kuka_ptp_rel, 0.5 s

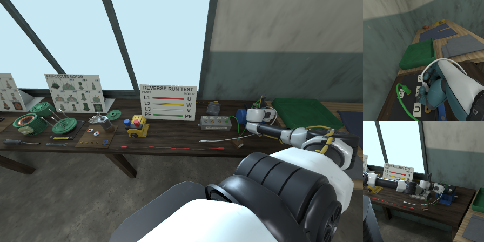R joints -35 70 77 3 -63 -170, 252 -810 965, 54 -63 -56, -76 -65 0, 9, tips 18 30 106, 18 64 108, 7 43 74, -10 40 66, -22 40 59. Torso joints 427. Base. Head -33 49. Camera 57 -49 1526, 55 -35 -76, -54 -84 0

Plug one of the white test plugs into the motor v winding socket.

PTP_REL {A1 -0.97, A2 0.92, A3 0.50, A4 0.72, A5 -0.14, A6 0.81}
GRIP(8.7)
